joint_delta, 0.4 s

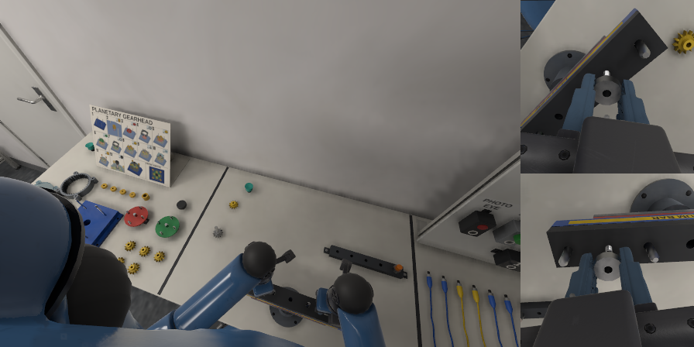R joints -28 -22 133 0 -111 -160, 265 -118 159, 1 0 -100, -14 99 0, 27. L joints -36 -18 130 0 -112 160, 267 83 159, 0 0 -100, 82 57 0, 27. Torso joints 838. Base. Camera 102 24 908, 59 20 -78, 32 -95 0

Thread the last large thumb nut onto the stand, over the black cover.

R498503505500492502490 L498503506500491502490 B500500500
